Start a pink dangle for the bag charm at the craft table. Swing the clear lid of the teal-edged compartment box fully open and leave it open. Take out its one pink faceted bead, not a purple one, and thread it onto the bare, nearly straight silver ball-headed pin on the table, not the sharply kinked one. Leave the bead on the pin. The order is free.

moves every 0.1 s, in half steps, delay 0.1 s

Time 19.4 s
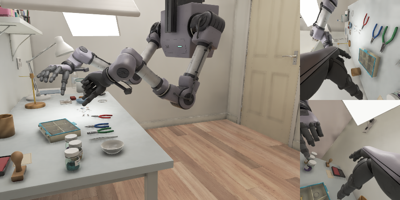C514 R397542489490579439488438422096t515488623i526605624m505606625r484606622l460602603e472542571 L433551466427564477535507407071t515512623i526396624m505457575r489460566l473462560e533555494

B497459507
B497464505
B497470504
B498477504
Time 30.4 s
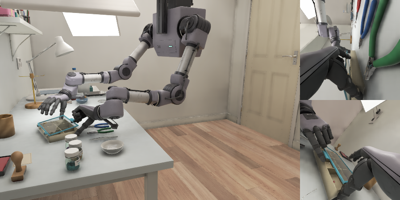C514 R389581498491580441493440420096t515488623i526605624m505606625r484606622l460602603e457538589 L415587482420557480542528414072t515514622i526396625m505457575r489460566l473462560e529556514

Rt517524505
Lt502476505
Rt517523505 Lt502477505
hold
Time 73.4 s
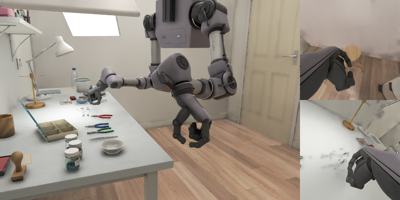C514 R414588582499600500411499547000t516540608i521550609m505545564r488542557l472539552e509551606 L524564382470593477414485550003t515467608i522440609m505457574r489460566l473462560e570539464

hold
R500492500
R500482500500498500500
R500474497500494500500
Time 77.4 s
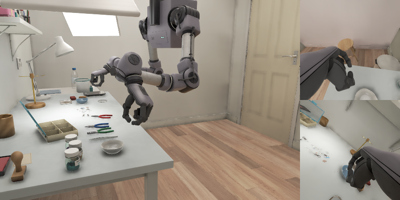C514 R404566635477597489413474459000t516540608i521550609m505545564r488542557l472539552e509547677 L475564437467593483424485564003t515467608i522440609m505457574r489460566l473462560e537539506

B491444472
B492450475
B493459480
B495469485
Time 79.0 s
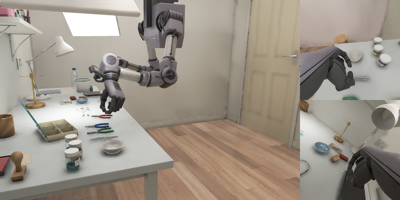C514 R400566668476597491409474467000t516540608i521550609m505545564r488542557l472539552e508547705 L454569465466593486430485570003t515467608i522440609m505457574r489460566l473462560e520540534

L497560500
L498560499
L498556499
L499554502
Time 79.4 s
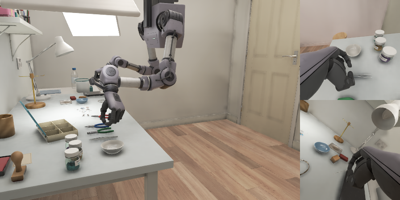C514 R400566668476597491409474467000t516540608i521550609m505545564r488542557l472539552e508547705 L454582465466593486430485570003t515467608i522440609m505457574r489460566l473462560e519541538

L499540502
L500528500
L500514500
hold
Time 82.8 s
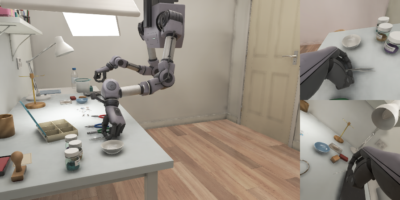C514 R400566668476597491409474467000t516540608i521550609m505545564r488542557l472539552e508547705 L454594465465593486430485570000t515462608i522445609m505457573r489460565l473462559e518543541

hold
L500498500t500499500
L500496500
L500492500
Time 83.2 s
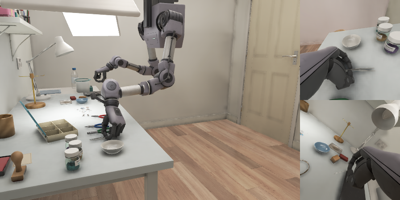C514 R400566668476597491409474467000t516540608i521550609m505545564r488542557l472539552e508547705 L454594465465593486430485570000t516462608i521446609m505457573r489460564l473462558e518543541

L500488500
L500480500
L500474500
L500474500
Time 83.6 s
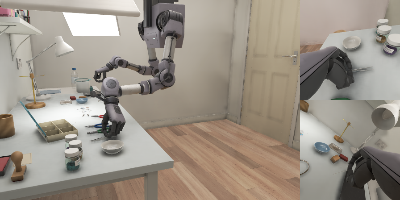C514 R400566668476597491409474467000t516540608i521550609m505545564r488542557l472539552e508547705 L454591465465593486430485570000t516461608i521447609m505457573r489460564l473462558e518542540

L500478500
L500488500
L500496500
hold
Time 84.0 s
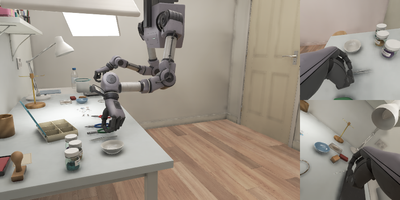C514 R400566668476597491409474467000t516540608i521550609m505545564r488542557l472539552e508547705 L454587465465593485430485570000t516461608i521447609m505457573r489460564l473462558e519542539

hold
L500502500
L500506500500498500500i500499500
L500510500500494500500t500503500i500497500m500500501r500500501l500500501
L499512502500492500500t500502500i500497501m500500502r500500502
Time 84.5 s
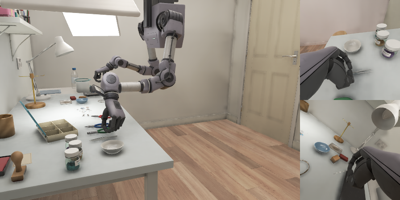C514 R400566668476597491409474467000t516540608i521550609m505545564r488542557l472539552e508547705 L454588465466593485429485568000t516462608i522445609m505457573r489460565l473462558e518542540

L499514502500490500500t500505500i501495501
L500514500500490500500
L500516500
L500518500500496500500
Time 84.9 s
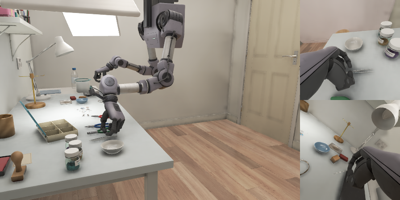C514 R400566668476597491409474467000t516540608i521550609m505545564r488542557l472539552e508547705 L454591465467593483425485564002t516466608i522441610m505457574r489460566l473462559e516542541

L500518500
L500516500
L500510500
L500506500
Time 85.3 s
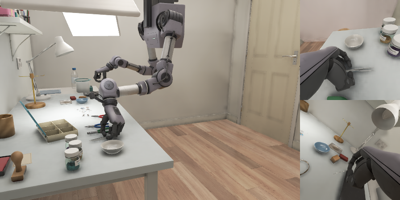C514 R400566668476597491409474467000t516540608i521550609m505545564r488542557l472539552e508547705 L454595465467593483424485563003t516467608i522440610m505457574r489460566l473462559e515542541

hold
hold
Lt500495500i500504500
Lt500494500i500505500
Li500505500
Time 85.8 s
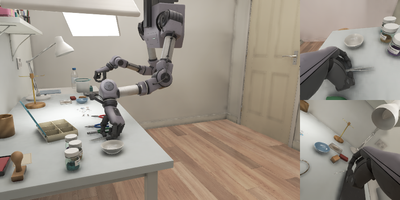C514 R400566668476597491409474467000t516540608i521550609m505545564r488542557l472539552e508547705 L454595465467593482424485563000t516464608i522443610m505457574r489460566l473462559e515542541

Lt500496500i500505500
Lt500501500i500501499
Lm500500499r500500499
Ll500500499
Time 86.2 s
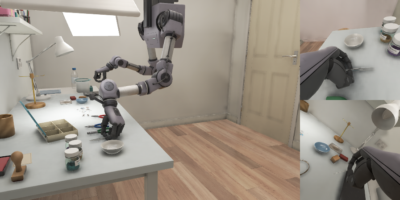C514 R400566668476597491409474467000t516540608i521550609m505545564r488542557l472539552e508547705 L454595465467593482424485563000t515462609i522446610m505457574r489460566l473462559e515542541

Lt500499499i500501500m500500498r500500498
hold
hold
hold
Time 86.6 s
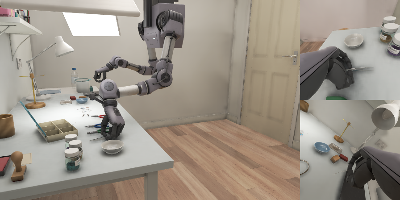C514 R400566668476597491409474467000t516540608i521550609m505545564r488542557l472539552e508547705 L454595465467593482424485563000t515462608i521446610m505457572r489460564l473462558e515542541

hold
L500498500
L500494500
L500490500
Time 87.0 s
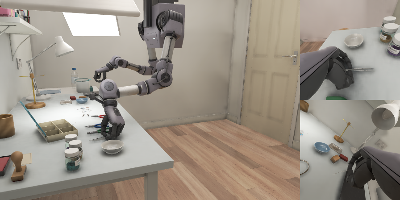C514 R400566668476597491409474467000t516540608i521550609m505545564r488542557l472539552e508547705 L454594465467593482424485563000t515462608i521446610m505457572r489460564l473462558e515542541

L500484500
L500478500
L500474500
L500478500
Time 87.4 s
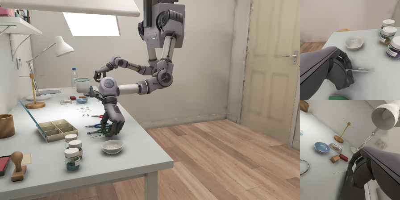C514 R400566668476597491409474467000t516540608i521550609m505545564r488542557l472539552e508547705 L454590465467593482424485563000t515462608i521446610m505457572r489460564l473462558e515542540

L500482500
hold
hold
hold
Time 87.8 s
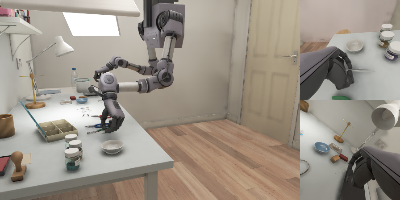C514 R400566668476597491409474467000t516540608i521550609m505545564r488542557l472539552e508547705 L454587465467593482424485563000t515462608i521446610m505457572r489460564l473462558e516542540

hold
L500488500
L500474500
L497464500500504500500
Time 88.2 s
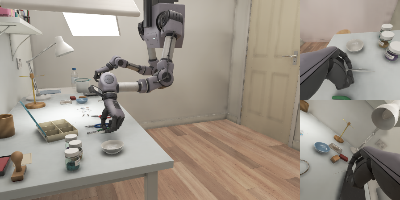C514 R400566668476597491409474467000t516540608i521550609m505545564r488542557l472539552e508547705 L454585465467593482424485563000t515462608i521446610m505457572r489460564l473462558e516542539

L490458502501510498500
L482468506503518497500
L471480509504528495500
L468490512504532495500
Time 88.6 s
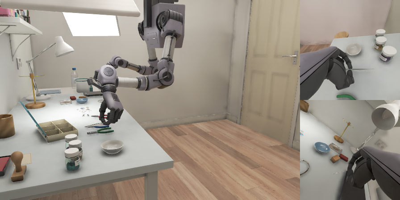C514 R400566668476597491409474467000t516540608i521550609m505545564r488542557l472539552e508547705 L451578466467593487431485570000t515462608i521446610m505457572r489460564l473462558e516541538

L465492512502536494500
L465494512502536494500
L468494512501534496500
L468494512501536496500
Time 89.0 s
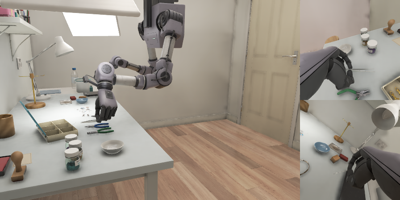C514 R400566668476597491409474467000t516540608i521550609m505545564r488542557l472539552e508547705 L444577469469595498451486586000t515462608i521446610m505457572r489460564l473462558e513541539

L468494512501536496500
L467492514498534496500
L467492514497534495500
L470494514497534495500
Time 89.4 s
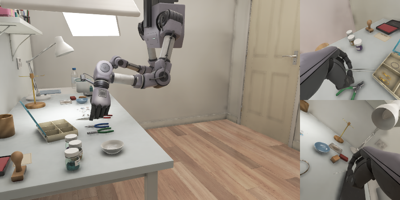C514 R400566668476597491409474467000t516540608i521550609m505545564r488542557l472539552e508547705 L436575473474596506478488597000t515462608i521446610m505457572r489460564l473462558e511541540

L471494512495534496500
L470492511495534496500
L470494514494536495500
L470494514493536496500i500501499
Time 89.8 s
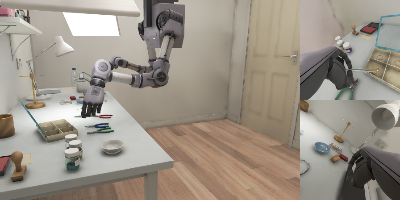C514 R400566668476597491409474467000t516540608i521550609m505545564r488542557l472539552e508547705 L431574476479597508500492600000t515462608i521446610m505457572r489460564l473462558e508541541

L471494512493534496500
L471492509491534495500
L470492511490534496500
L471494512490532496500
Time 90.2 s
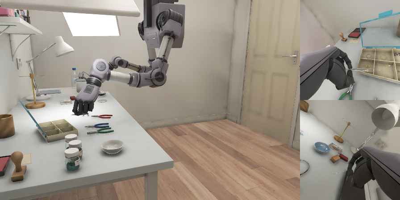C514 R400566668476597491409474467000t516540608i521550609m505545564r488542557l472539552e508547705 L424572478485599507527498596000t515462608i521446609m505457572r489460564l473462558e506541543

L471494512488532495500
L472492511487532497500
L470492511486534498500
L472494511486532498500t501499500
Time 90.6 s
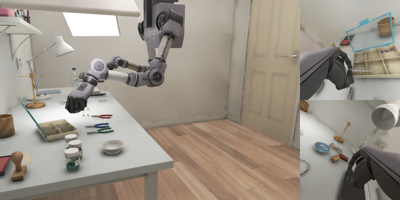C514 R400566668476597491409474467000t516540608i521550609m505545564r488542557l472539552e508547705 L418571480489599501550505587000t515462608i521446609m505457572r489460564l473462558e503541545

L472494511484532497500
L471494509483530496500
L472494508483530496500
L471492509481530497500
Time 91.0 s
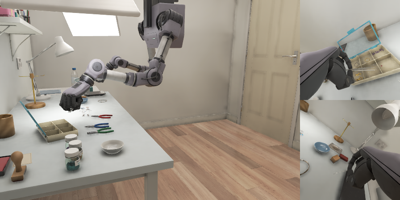C514 R400566668476597491409474467000t516540608i521550609m505545564r488542557l472539552e508547705 L411569482491599489572514568000t516462608i521446609m505457572r489460564l473462558e501541546

L474494509483528498500
L474494509480528499500
L472494508479528497500
L471494509479528497500
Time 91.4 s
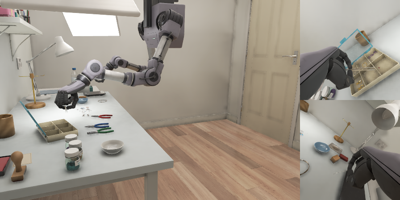C514 R400566668476597491409474467000t516540608i521550609m505545564r488542557l472539552e508547705 L406568484489597478583521551000t516462608i521446609m505457572r489460564l473462558e498540548

L471494506477528499500
L472494505477526499500
L474494506477524499500
L472494508476524500500
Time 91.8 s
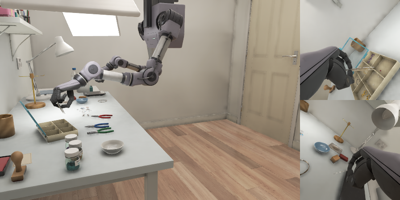C514 R400566668476597491409474467000t516540608i521550609m505545564r488542557l472539552e508547705 L399566485485592464592526529000t516462608i521446609m505457572r489460564l473462558e496540550

L472496508474524499500
L472496508472524499500
L474496506473522501500
L478502504477518499500
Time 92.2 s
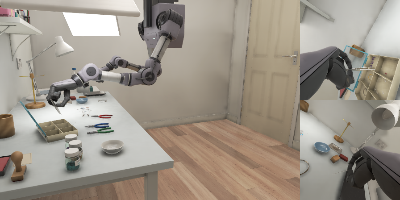C514 R400566668476597491409474467000t516540608i521550609m505545564r488542557l472539552e508547705 L393565486478583450595529506000t516462608i521446609m505457572r489460564l473462558e494540553

L480506504480516499500
L487516502489510501500
L496526502496504502500
L500526500
